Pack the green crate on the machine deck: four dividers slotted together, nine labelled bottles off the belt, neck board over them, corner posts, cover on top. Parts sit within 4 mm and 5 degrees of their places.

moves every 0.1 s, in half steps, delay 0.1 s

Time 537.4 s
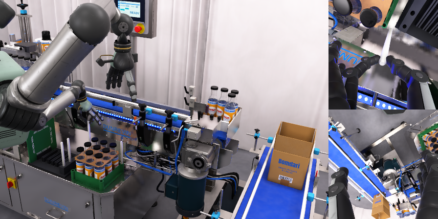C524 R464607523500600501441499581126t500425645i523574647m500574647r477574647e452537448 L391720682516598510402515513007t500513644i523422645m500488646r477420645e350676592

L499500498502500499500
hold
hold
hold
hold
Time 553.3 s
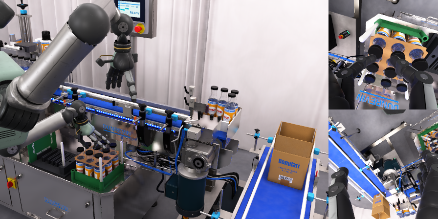C524 R464607523500600501441499581126t500425645i523574647m500574647r477574647e452537449 L404725620519598507406516529024t500522645i523398629m500480647r477398629e334688552

L413500550e499500492
L411500550501498502500e507498496
L412500552503496501500
L414500552
L415498549
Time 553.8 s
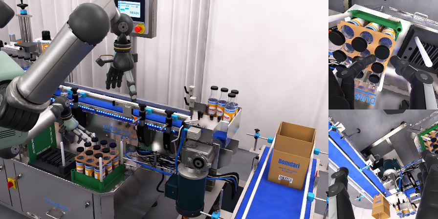C524 R464607523500600501441499581126t500425645i523574647m500574647r477574647e452537449 L380726634519598507405516527024t500522645i523398629m500480647r477398629e336688548

L422498545500498500500
L434500537
L452500527501498502500
L470498516
L484498508
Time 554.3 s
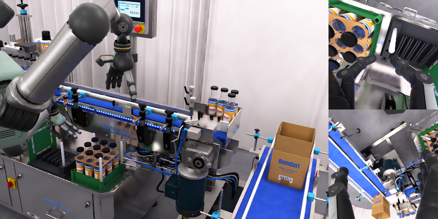C524 R464607523500600501441499581126t500425645i523574647m500574647r477574647e452537449 L361726645519598507405517525024t500522645i523398629m500480647r477398629e341687553

hold
hold
hold
hold
hold
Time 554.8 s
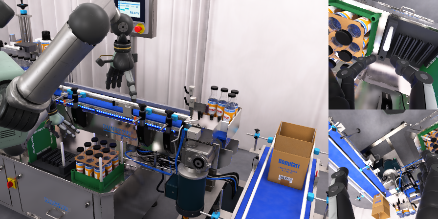C524 R464607523500600501441499581126t500425645i523574647m500574647r477574647e452537449 L359726646518598508405516525024t500522645i523398629m500480647r477398629e341687554

L498500501
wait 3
L499512498500498500500
L499528496498498501500
L499538496498498501500
L499538498
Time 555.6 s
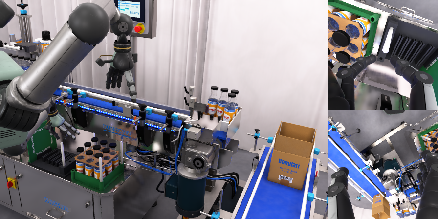C524 R464607523500600501441499581126t500425645i523574647m500574647r477574647e452537449 L359729646518598507404516524024t500522645i523398629m500480647r477398629e340687553

L499532498
L499524498500500500500
L499512498
hold
hold
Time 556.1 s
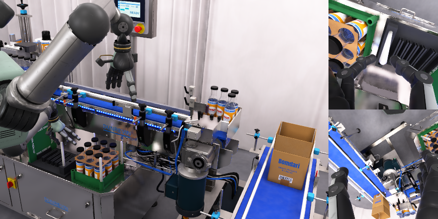C524 R464607523500600501441499581126t500425645i523574647m500574647r477574647e452537449 L359737646518598507404516524024t500522645i523398629m500480647r477398629e340687552

Lt500498500m500502500
Lt500495500m500505500
Lt500495500m500505500
Lt500495500m500505500
Lt500495500m500505500
Lt500495500m500505500
Lt500495500m500506500
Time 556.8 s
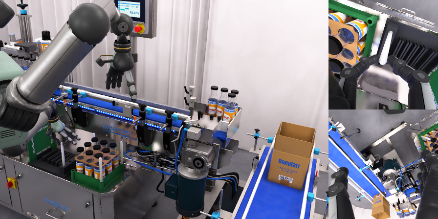C524 R464607523500600501441499581126t500425645i523574647m500574647r477574647e452537449 L359737646518598507404516524013t500516645i523398629m500486647r477398629e340687552

Lt500492496i500501501m500513494r500502502
Lt500484492i500504503m500526486r500505504
Lt500477487i500506505m500535478r500506505
Li500506505m500533479r500506505
Lt500477488i500506505m500534479r500506505
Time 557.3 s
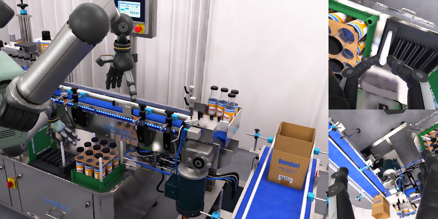C524 R464607523500600501441499581126t500425645i523574647m500574647r477574647e452537449 L359737646518598507404516524007t500513645i523401632m500488646r477402632e340687552

Li500506505r500507505
Li500507505r500507504
L497496499r500507504
L497482499r500507504
L499466498r500507504
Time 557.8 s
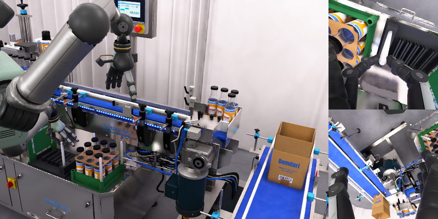C524 R464607523500600501441499581126t500425645i523574647m500574647r477574647e452537449 L359736646518598507404516524007t500513644i523411640m500488646r477412639e340687552

L499446498r500507504
L497434499r500507503
L497438499
L501452497
L515470487500502500500
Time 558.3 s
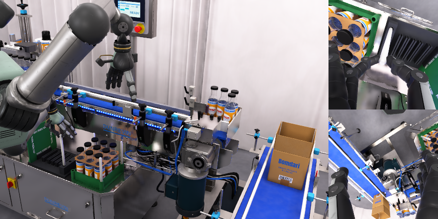C524 R464607523500600501441499581126t500425645i523574647m500574647r477574647e452537449 L359723646518598507404516524007t500513644i523414642m500488646r477422644e340687554

L528484472500504500500
L539496458500506500500e485502475
L544502454502508499500
L536504463502506499500
L524502477500504500500
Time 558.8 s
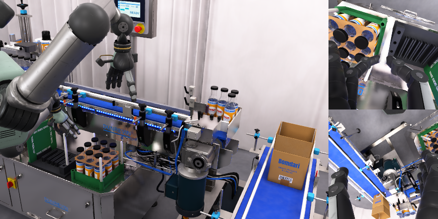C524 R464607523500600501441499581126t500425645i523574647m500574647r477574647e452537449 L368719638518598507405515528007t500513644i523414642m500488646r477423645e337688550

L511500490
L501500497
L497500499499500498500
hold
hold
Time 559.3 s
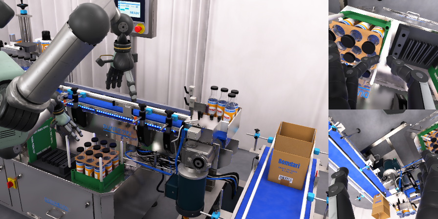C524 R464607523500600501441499581126t500425645i523574647m500574647r477574647e452537449 L371720635518598507406515530007t500513644i523414642m500488646r477422645e337688548

L508504497
L515510495
L515510493502500499500
L513510494
L509514495
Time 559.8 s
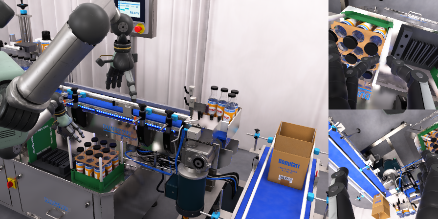C524 R464607523500600501441499581126t500425645i523574647m500574647r477574647e452537449 L374722634518598507406515530007t500513644i523414642m500488646r477422645e336688547

L503518497
L500520500
L498518501
L497510499
hold
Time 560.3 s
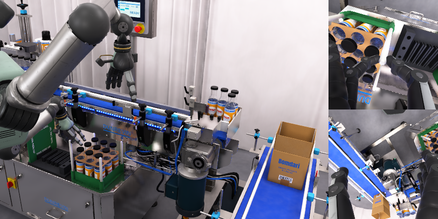C524 R464607523500600501441499581126t500425645i523574647m500574647r477574647e452537449 L375727634518598507406515530007t500513644i523414642m500488646r477422645e336687546

hold
hold
L500498500
Le487504511
hold
L497510499e485502507
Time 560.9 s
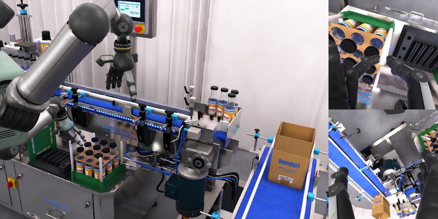C524 R464607523500600501441499581126t500425645i523574647m500574647r477574647e452537449 L375727634518598507406515530007t500513644i523414642m500488646r477423645e335688546

L497524499
L497538499
L499544498
L500536500
L500526500
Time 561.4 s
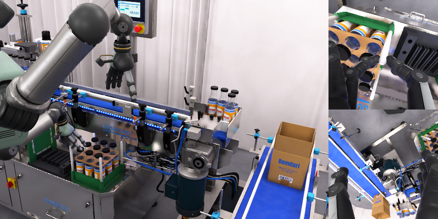C524 R464607523500600501441499581126t500425645i523574647m500574647r477574647e452537449 L375736634518598507406515530007t500513644i523414642m500488646r477422645e334688546

L497514499
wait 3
Lt500485494i500498499m500524488
Lt500496499i500499500m500506498
Lt500501500m500499500
Li500501500
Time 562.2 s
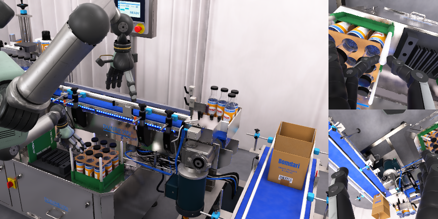C524 R464607523500600501441499581126t500425645i523574647m500574647r477574647e452537449 L375739634518598507406515530008t500514645i523413641m500488647r477422645e335688545

Lt500501499
Lm500500499
Lt500504499i500495497m500497499r500497499
Lt500507500i500490494m500493500r500489494
Li500486490m500494500r500486492
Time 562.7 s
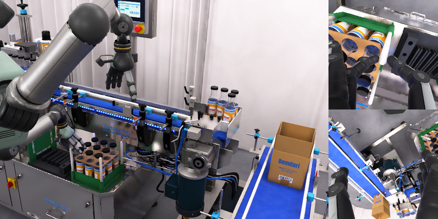C524 R464607523500600501441499581126t500425645i523574647m500574647r477574647e452537449 L375739634518598507406515530013t500516644i523418644m500485646r477422645e335688545

Lt500504501i500490493m500497500r500486492
L500494500i500488491r500486491
L500482500i500490492r500489492
L497466499r500493494
L497452499r500496497
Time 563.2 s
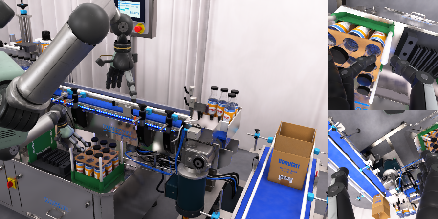C524 R464607523500600501441499581126t500425645i523574647m500574647r477574647e452537449 L375737634518598507406515530024t500522645i523403634m500480646r477402633e335688545

L497446499i500496496
L497456499r500499499
L497474499i500496496
L500488500i500498498
hold
